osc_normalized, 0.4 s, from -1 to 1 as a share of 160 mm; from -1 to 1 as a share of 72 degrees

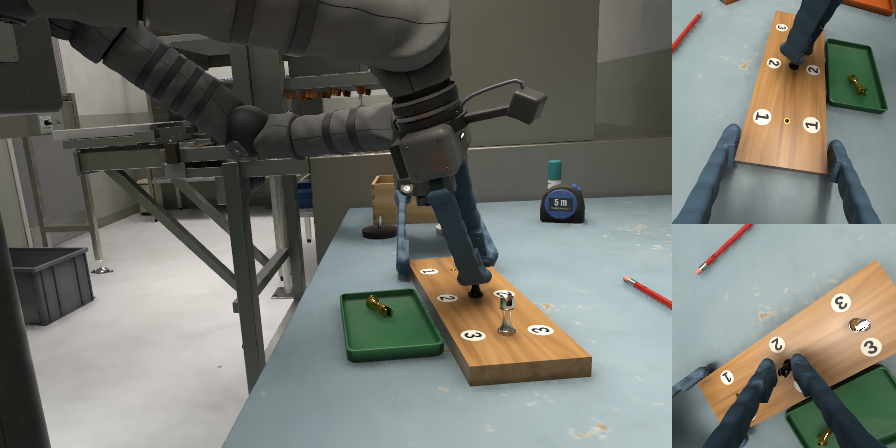R 709 101 835, 22 20 -95, -1 -98 -21, 18. L 656 224 802, 28 -65 -71, -92 -40 0, 100. Camera 778 -446 1009, -37 90 -22, 93 37 -7

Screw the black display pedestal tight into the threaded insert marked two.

[0.000, 0.000, 0.000, -0.004, 0.001, 0.004, 1.00, 0.000, 0.000, 0.000, 0.000, 0.000, 0.000, -0.47]
